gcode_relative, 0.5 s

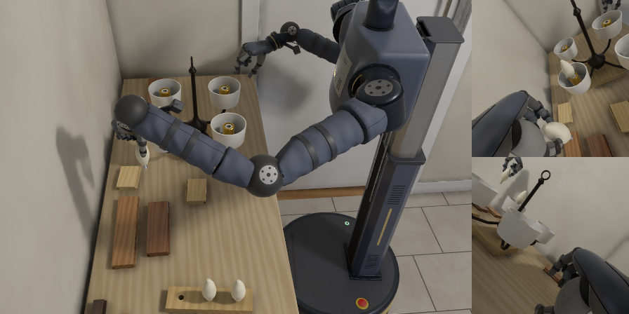R 393 -324 962, 47 24 -85, 76 38 53, 32, tips 15 14 124, 15 79 126, 6 44 74, -10 40 66, -21 39 60. L 649 241 1104, 0 0 -100, -39 92 0, 14, tips 16 -27 124, 15 -66 125, 6 -46 63, -10 -43 56, -22 -42 51. Base. Camera 389 1093 1894, 2 -72 -69, -100 -3 0

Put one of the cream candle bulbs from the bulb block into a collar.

T2 G91 G1 X29.4 Y-105.7 Z46.6 A-0.1 B0.1 C-7.8 S0.0
